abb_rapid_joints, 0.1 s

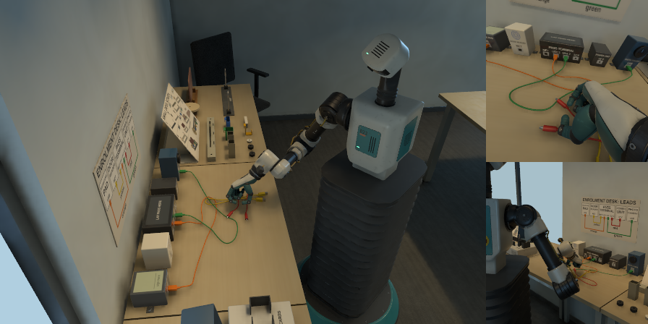R joints -17 32 129 1 -69 85, 401 -346 46, 37 28 -89, 60 -80 0, 10, tips 17 29 106, 18 65 108, 6 44 75, -10 40 66, -22 39 59. Torso joints 305. Base. Camera 1156 472 1048, -56 -59 -58, -72 70 -1
MoveAbsJ [-16.9,32.3,128.8,0.6,-69.2,85.0], vmax, fine, tool0;
g_MoveTo 10.5;
Set_thumb [17.4,28.8,106.3];
Set_index [17.6,64.9,107.8];
Set_middle [6.4,43.7,74.6];
Set_ring [-10.0,40.0,65.9];
Set_little [-21.7,39.1,59.4];
Set_torso [305.4];
Set_base [0.0,0.0,0.0];

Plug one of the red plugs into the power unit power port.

MoveAbsJ [-23.4,38.4,129.6,4.8,-59.5,83.3], vmax, fine, tool0;
Set_thumb [17.4,28.6,106.4];
Set_index [17.0,64.6,108.1];
Set_middle [6.4,43.7,74.7];
Set_ring [-10.0,40.0,66.0];
Set_little [-21.4,39.1,59.5];
Set_base [-0.1,-0.1,0.0];
